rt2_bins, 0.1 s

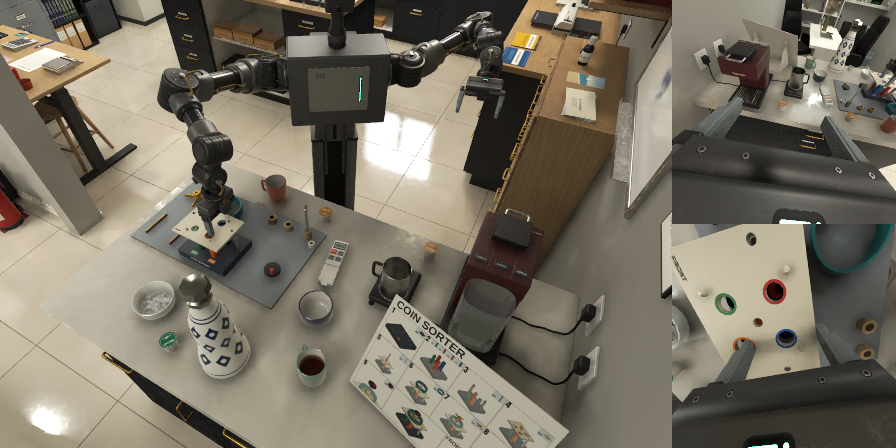R 565 -406 139, -3 -6 -100, -84 55 -1, 84. L 339 433 361, 84 -41 -37, -46 -88 -8, 110. Base. Camera 1453 -108 1090, -67 5 -74, 8 100 0

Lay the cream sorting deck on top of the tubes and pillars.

0 128 128 127 128 128 128 83 128 128 128 128 128 128 0 128 128 128
